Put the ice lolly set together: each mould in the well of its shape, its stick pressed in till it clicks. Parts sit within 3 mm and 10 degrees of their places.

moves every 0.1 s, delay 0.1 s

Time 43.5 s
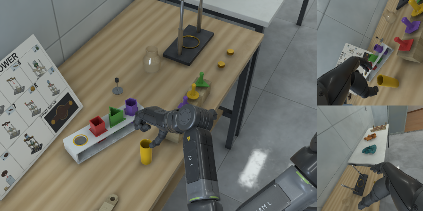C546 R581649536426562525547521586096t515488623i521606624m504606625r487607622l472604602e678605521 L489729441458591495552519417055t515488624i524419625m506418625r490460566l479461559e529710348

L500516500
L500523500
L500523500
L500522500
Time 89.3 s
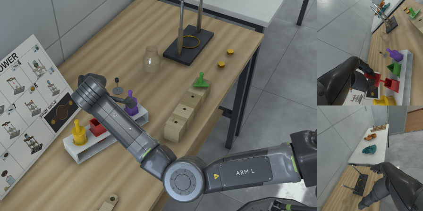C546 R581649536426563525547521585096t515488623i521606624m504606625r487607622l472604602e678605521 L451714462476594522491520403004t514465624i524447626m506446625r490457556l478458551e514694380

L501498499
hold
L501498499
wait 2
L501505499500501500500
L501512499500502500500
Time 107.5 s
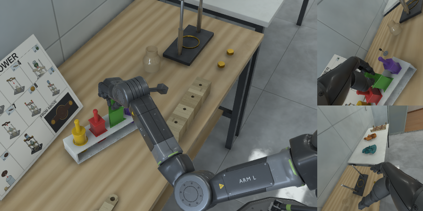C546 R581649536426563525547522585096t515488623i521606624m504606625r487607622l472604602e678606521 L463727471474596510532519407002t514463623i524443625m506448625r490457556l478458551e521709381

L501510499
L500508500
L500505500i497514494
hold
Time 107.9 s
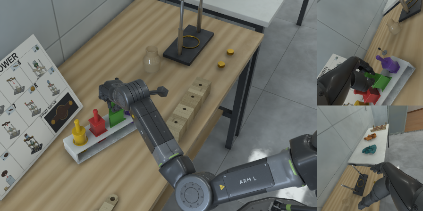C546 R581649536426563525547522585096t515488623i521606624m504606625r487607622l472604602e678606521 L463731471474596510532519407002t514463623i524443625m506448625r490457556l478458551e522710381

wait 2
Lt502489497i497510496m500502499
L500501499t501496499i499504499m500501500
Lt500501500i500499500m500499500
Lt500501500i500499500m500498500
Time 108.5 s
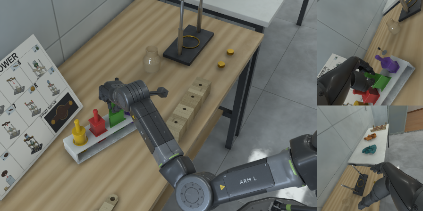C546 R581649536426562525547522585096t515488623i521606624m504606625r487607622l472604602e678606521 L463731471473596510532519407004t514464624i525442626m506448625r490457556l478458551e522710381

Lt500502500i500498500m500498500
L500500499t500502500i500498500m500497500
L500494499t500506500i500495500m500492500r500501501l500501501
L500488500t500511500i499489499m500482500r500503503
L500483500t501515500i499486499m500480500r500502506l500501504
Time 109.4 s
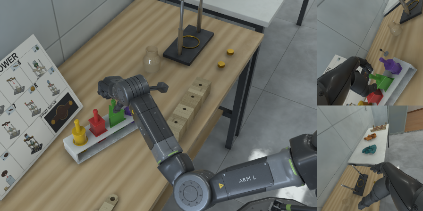C546 R581649536426563525547522585096t515488623i521606624m504606625r487607622l472604602e678606521 L463724471473596510532519407040t515481624i524426625m506425625r490460562l478461556e520707381

L509465475r500500502l500500502
L512463465r500500502
L514465460r500500502
L515467458r500500502
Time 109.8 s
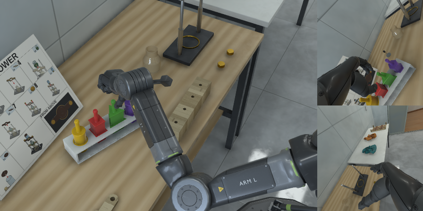C546 R581649536426563525547522586096t515488623i521606624m504606625r487607622l472604602e678606521 L467711462473596510532519407040t515481624i524426625m506425625r490460564l478461559e518704371

L514470461
L512474467
L510481475
L506489486
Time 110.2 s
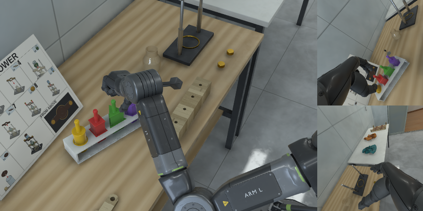C546 R581649536426562525547521586096t515488623i521606624m504606625r487607622l472604602e678606521 L472700448473596510532519407040t515481624i524426625m506425625r490460566l479461559e518701361

L502495494
L500499499
hold
hold
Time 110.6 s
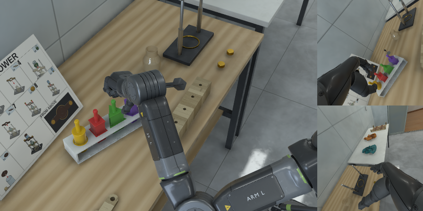C546 R581649536426563525547521585096t515488623i521606624m504606625r487607622l472604602e678606521 L472698445473596510532519407040t515481624i524426625m506425625r490460566l479461559e518700360

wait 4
L501500501
hold
hold
hold
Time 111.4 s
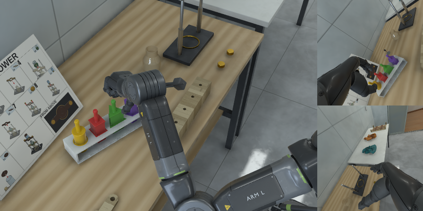C546 R581649536426563525547521586096t515488623i521606624m504606625r487607622l472604602e678606521 L473699446473596510532519407040t515481624i524426625m506425625r490460566l479461559e518700360

hold
hold
hold
hold
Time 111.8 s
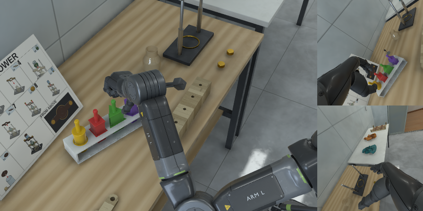C546 R581649536426563525547521586096t515488623i521606624m504606625r487607622l472604602e678606521 L473699446474596510532519407040t515481624i524426625m506425625r490460566l479461559e518700360

hold
hold
hold
hold
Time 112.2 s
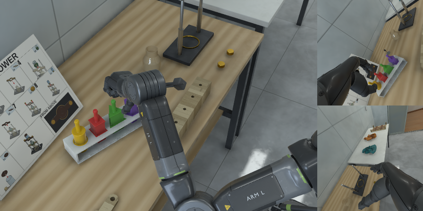C546 R581649536426563525547521586096t515488623i521606624m504606625r487607622l472604602e678606521 L473699446474596510532519407040t515481624i524426625m506425625r490460566l479461559e518700360

done
